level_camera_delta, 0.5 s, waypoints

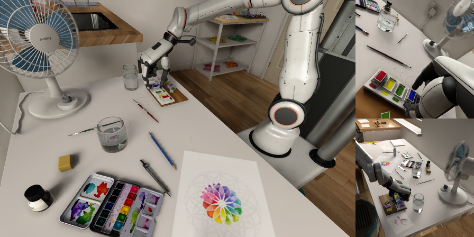R -77 396 727, 0 100 -1, -88 0 -48, 24, tips 21 34 177, 22 97 178, 9 61 100, -14 57 88, -31 56 80. Base. Camera 436, 4 63 77, 100 -7 0

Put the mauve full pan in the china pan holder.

R526482514500497500497t500502500i500499500m500501505r500500505l501499504 B500500500
